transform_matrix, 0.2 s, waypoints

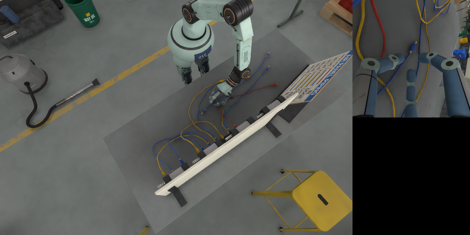R 443 -188 900, 6 -81 -58, -84 -36 41, 29, tips 0 -23 147, 20 11 147, -20 11 146. Base. Camera 835 -601 2083, -35 14 -93, 55 83 -8
matrix: 0.544 -0.836 0.063 0.443 -0.460 -0.361 -0.811 -0.188 0.702 0.412 -0.581 0.900; gripper: 0.029; thumb: 0.000 -0.023 0.147; index: 0.020 0.011 0.147; middle: -0.020 0.011 0.146
base: 0.000 0.000 0.000

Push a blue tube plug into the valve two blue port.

matrix: 0.555 -0.828 0.081 0.442 -0.448 -0.380 -0.809 -0.193 0.701 0.413 -0.582 0.898; index: 0.019 0.011 0.146; middle: -0.019 0.011 0.146
